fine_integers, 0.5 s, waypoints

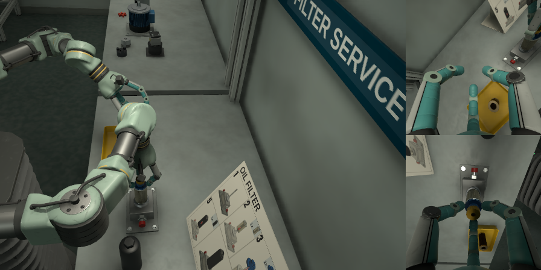R 524 9 163, -1 0 -100, -88 47 0, 37, tips 0 -27 147, 23 13 147, -23 14 146. L 533 227 251, 68 -30 -67, -41 -91 0, 40, tips 0 28 147, 25 -14 147, -24 -14 146. Base. Camera 521 -607 931, 20 70 -68, 98 -19 10
52352,899,16291,16073,-26920,-25,3742,0,-2707,14672,2282,1318,14654,-2297,1364,14636,53312,22694,25146,26634,-5662,11874,4023,0,2792,14682,2454,-1419,14675,-2441,-1387,14627,0,0,0

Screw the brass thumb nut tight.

52377,958,16389,28523,-13153,-148,3811,0,-2716,14679,2381,1318,14654,-2306,1378,14631,53316,22695,25138,26636,-5662,11869,4054,0,2834,14665,2562,-1451,14683,-2451,-1383,14622,0,2,0
